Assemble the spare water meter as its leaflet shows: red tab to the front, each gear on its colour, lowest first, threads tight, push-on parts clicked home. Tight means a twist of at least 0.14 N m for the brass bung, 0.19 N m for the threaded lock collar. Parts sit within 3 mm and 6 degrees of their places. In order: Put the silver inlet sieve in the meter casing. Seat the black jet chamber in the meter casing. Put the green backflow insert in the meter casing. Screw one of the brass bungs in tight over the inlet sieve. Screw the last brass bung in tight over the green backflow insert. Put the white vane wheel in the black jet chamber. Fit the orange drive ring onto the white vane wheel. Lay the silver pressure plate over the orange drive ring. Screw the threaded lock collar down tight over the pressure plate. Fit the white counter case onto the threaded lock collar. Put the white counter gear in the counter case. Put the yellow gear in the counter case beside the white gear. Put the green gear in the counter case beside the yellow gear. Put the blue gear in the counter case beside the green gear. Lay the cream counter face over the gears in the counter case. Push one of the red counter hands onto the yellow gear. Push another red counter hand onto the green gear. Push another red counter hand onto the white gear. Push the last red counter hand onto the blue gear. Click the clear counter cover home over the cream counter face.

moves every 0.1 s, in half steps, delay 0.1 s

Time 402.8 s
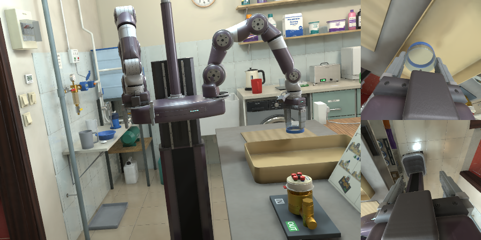C511 R453568578500600500400500498094e446457622 L621597621500600501538500407077e587479629

hold
hold
L497498501
hold
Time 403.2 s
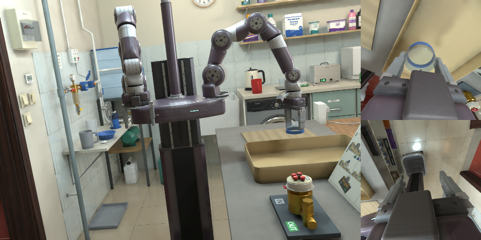C511 R453568578500600500400500498094e446457622 L620597618500600500535500406077e586479629

hold
B504500499
B515500494
B530501488
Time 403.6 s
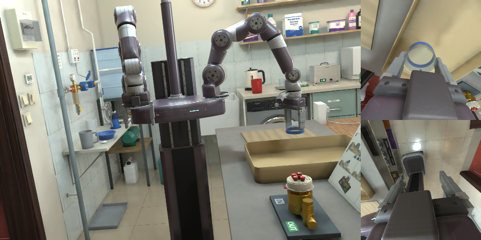C511 R452568577500600499400500498094e446457620 L620597616500600499534499406077e586479625

L498500490 B543501483
B551501480
B552501480
B546501482
